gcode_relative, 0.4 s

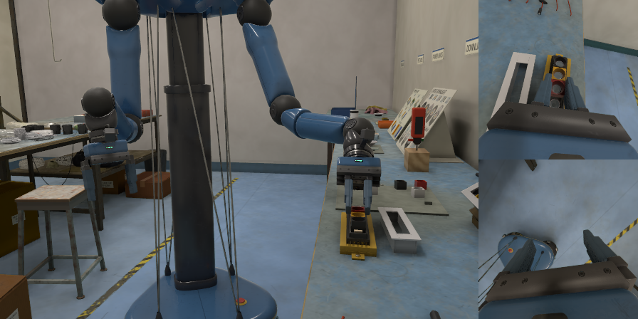R 463 -254 68, 21 9 -97, 42 -91 1, 94. L 723 264 61, 70 -37 -61, -47 -89 0, 27. Base. Camera 1495 -169 330, -96 22 -19, 23 97 -2

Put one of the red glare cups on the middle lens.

T2 G91 G1 X0.5 Y0.1 Z-3.2 A0.0 B0.0 C0.0 S38.2
